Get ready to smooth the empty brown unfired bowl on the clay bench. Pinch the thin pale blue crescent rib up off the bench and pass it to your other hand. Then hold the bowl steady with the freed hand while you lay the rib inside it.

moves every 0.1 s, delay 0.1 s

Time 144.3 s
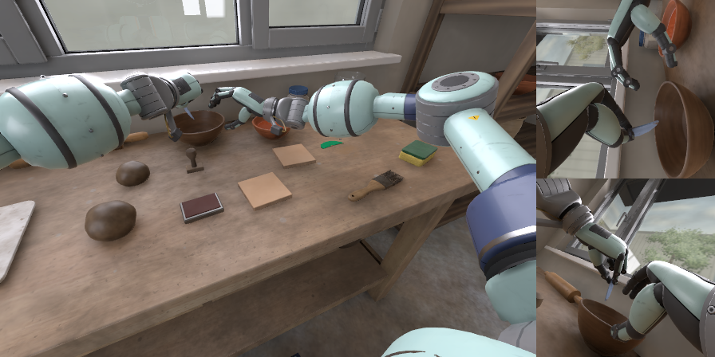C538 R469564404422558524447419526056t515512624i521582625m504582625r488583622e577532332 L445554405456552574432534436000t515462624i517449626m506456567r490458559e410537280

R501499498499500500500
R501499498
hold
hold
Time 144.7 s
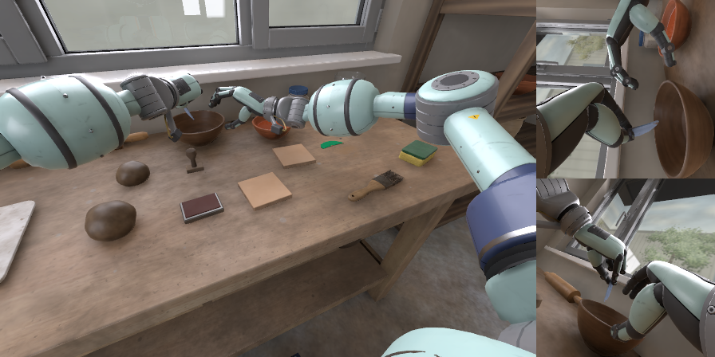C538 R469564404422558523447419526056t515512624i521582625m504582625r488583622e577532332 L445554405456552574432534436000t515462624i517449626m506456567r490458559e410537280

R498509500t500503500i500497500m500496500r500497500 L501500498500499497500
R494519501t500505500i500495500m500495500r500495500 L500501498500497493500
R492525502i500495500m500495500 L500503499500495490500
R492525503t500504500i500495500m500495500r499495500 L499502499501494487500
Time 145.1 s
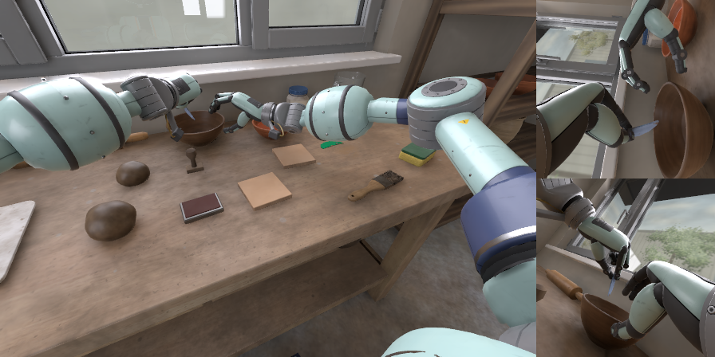C538 R468567405422558523447419526050t515514624i521580625m504579625r488580622e574534333 L445555405458554573435537434000t515462624i517449626m506456567r490458559e410538280

R493521502t500504500i500495500m500495500r499495500 L500502499501493485500
R494516501t500504500i500495500m500495500r500495500 L499502499501492484500
R497508499t500504500i500495500m500495500r500495500 L500503499500493484500
Rt500504500i500495500m500495500r500494500 L499503499501493485500
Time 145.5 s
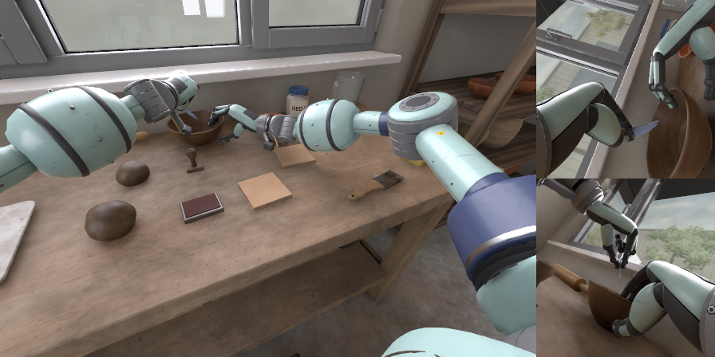C538 R465577407422558523447419526039t515519624i521573625m504573625r487574622e569541334 L445556405463562569451550429000t515462624i517449626m506456567r490458559e411544281

Rt500504500i500495500m500495500r500495500 L499502499501492485500
Rt500504500i500495500m500495500r500494500 L499503499501492484500e512510505
Rt500505500i500495500m500495500r500494500 L499502499501493484500
Rt500505500i500495500m500495500r500494500 L499503499501493484500
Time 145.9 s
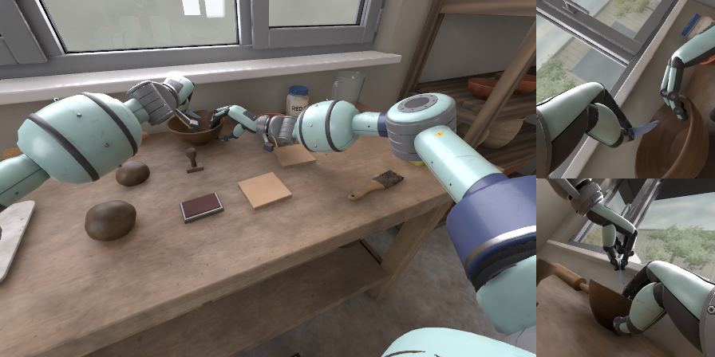C538 R464577407422558523447419526027t515524625i521566625m504566625r487566622e569541334 L444558406472570566475561425000t515462624i517449626m506456567r490458559e413548281

Rt500505500i500495500m500495500r500494500 L499503499500492484500
Rt500505500i500494500m500495500r500494500 L499503499500492485500
Rt500505500i500494500m500495500r500494500 L499502499501493485500
Rt500505500i500494500m500495500r500494500 L499502499501494486500
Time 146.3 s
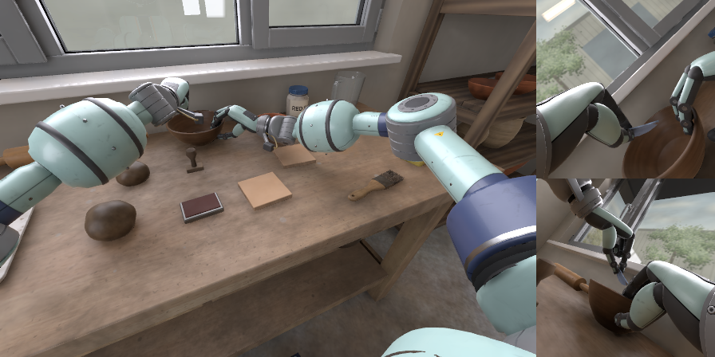C538 R465577407422558523447419526014t516530625i521559626m504560626r487559622e569541334 L443560406482575563498564423000t515462624i517449626m506456567r490458559e415552282

Rt499505500i500494500m500495500r500499499 L499502499501495489500
Rt499505500i500499500m500495500 L500501498501496492500
R501501498t500502500i500498499r500499499
Rt500505498i500494498m500500499
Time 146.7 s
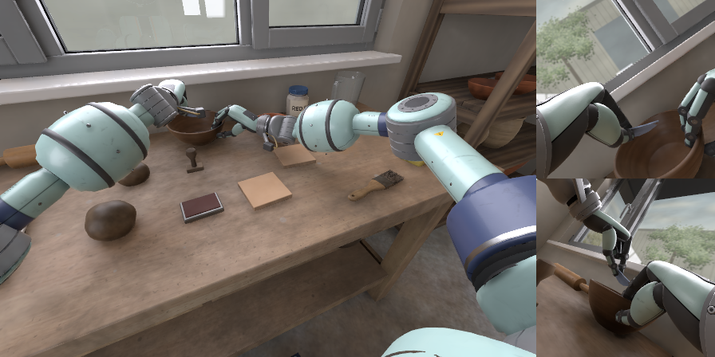C538 R464577407422558523447419526007t515534625i521557627m504554626r487558622e569541334 L443561407490577563513564424000t515462624i517449626m506456567r490458559e416556282

Rt500506498i500492498m500500499r501498499
Rr501498499
Ri500495498
Rr500499500
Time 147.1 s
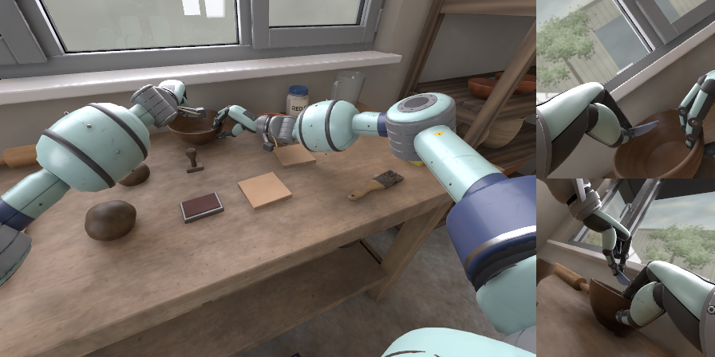C538 R464577407422559523447419526005t515534625i521555626m504554625r488557621e569541334 L443561406490577563513564424000t515462624i517449626m506456567r490458559e416556282

hold
hold
hold
L500498498
hold
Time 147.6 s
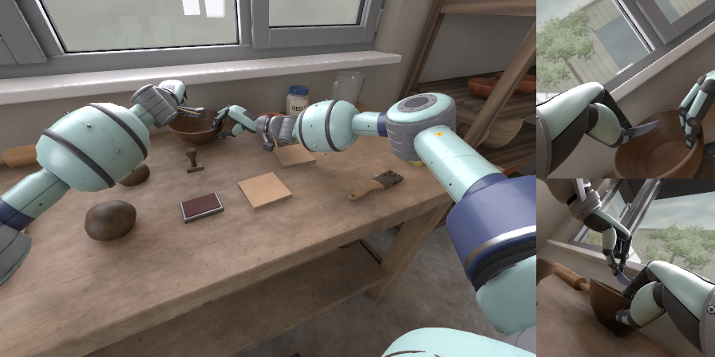C538 R464577407422559523447419527005t515534625i522555626m504554625r488557622e569541334 L443561406490577563513564424000t515462624i517449626m506456567r490458559e416556282

hold
Rt501506498
hold
L501504500499500500500
L502511503497500500500
L503520507495500499500
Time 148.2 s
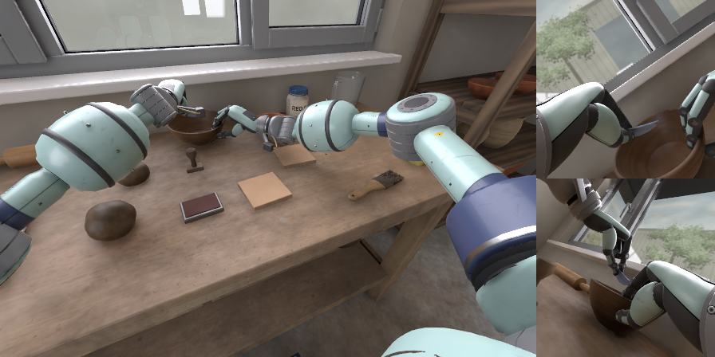C538 R464577407422559523447419526005t516535624i522555626m504554625r488557622e569541334 L443561407490577563513564424000t515462624i517449626m506456567r490458559e417556282

L503527510493500499500e528495510
L502529509494500500500e528491512
L501524507495500500500e528490510
L501518504e526493509
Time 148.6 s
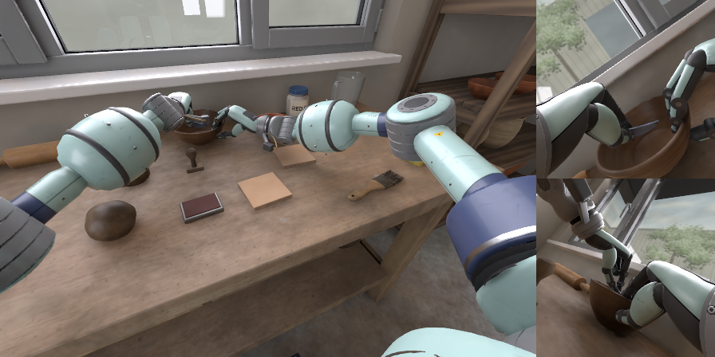C538 R464578407422559523447419526005t516535624i522555626m504554625r488557622e569541334 L444572411490582556514557419000t515462624i517449626m506456567r490458559e423555285

L501512501498500499500e524496508
L501510499e521498506
L500510499e521498505
L501507498e520500504
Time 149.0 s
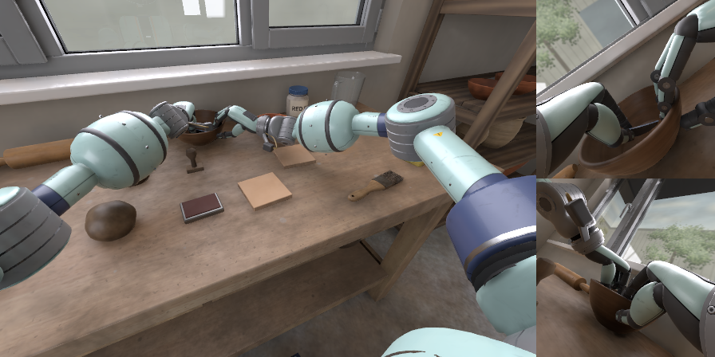C538 R464578407422559523447419526005t516535624i522555626m504554625r488557622e568541334 L444579414491584553514554417000t515462624i517449626m506456567r490458559e428553287

hold
hold
hold
hold
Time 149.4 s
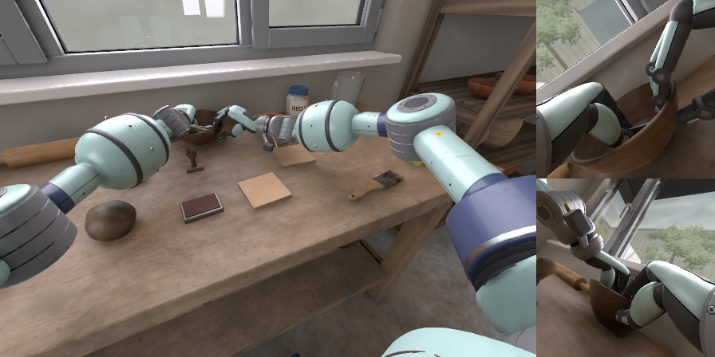C538 R464578407422559523447419526005t516535624i522555626m504554625r488557622e569541334 L444581415491584553514554417000t515462624i517449626m506456567r490458559e430552287

hold
hold
L500500495
hold
hold
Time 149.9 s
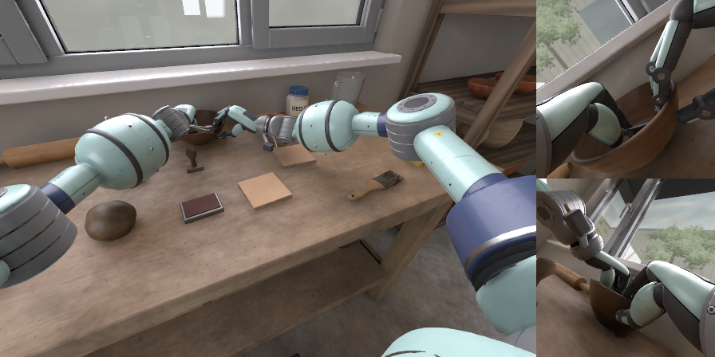C538 R464578407422559523447419526005t516535624i522555626m504554625r488557622e569541334 L444581415491584553514554417000t515462624i517449626m506456567r490458559e430552287

hold
Lt501496499i501503499
Lt501500500i500499500
Lt500501500
